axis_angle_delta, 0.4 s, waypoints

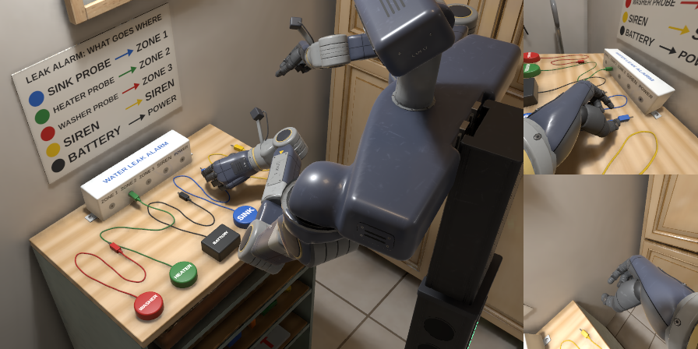R 490 -358 225, 67 18 -72, 26 -97 0, 12, tips 15 27 124, 15 66 125, 6 44 74, -10 40 66, -22 39 60. L 544 -100 41, 71 -18 -68, -33 -94 -9, 13, tips 15 -27 125, 16 -66 125, 6 -44 74, -10 -40 66, -22 -39 60. Base. Camera -196 806 1072, 41 -62 -67, -85 -53 -2

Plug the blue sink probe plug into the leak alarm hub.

right position: 0.1 0.0 0.0; gripper: 1.2; thumb: 0.0 0.0 0.0; index: 0.0 0.1 0.0; middle: 0.0 0.0 0.0; ring: 0.0 0.0 0.0; little: 0.0 0.0 0.0
left position: 2.2 -0.8 -2.2; rotation: -0.64 0.14 0.75 0.7; gripper: 1.3; thumb: 0.0 0.0 0.0; index: 0.0 0.0 0.0; middle: 0.0 0.0 0.0; ring: 0.0 0.0 0.0; little: 0.0 0.0 -0.1
base: 0.0 0.0 -0.1
